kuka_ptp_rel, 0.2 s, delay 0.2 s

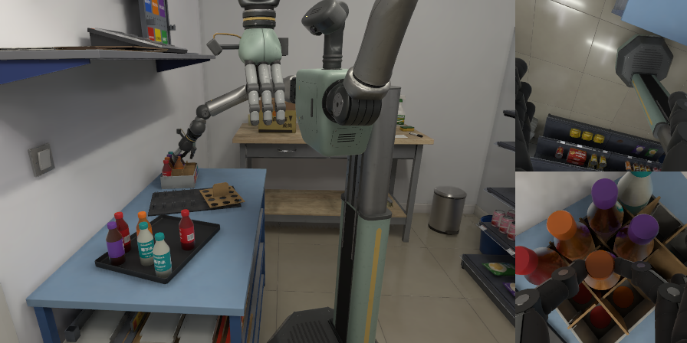R joints 92 70 -115 80 -41 -27 -132, 621 -646 145, 47 -44 -77, -67 -74 1, 20, tips 0 -20 144, 23 81 144, 0 17 146, -23 78 145. L joints 3 146 5 101 -85 57 -165, 385 456 542, 0 0 -100, 0 -100 0, 126, tips 0 76 145, 23 -74 147, 0 -74 147, -23 -74 147. Torso joints 837. Base. Camera 504 1093 636, -16 -93 -32, -98 18 -1

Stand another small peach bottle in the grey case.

R: PTP_REL {A1 0.08, A2 -0.02, A3 0.05, A4 -0.04, A5 -0.12, A6 0.04, A7 -0.01}
R: GRIP(23.0)
R: SET_thumb({thumb_x 0.0, thumb_y -15.1, thumb_z 5.3})
R: SET_middle({middle_x 0.0, middle_y 19.1, middle_z 7.0})
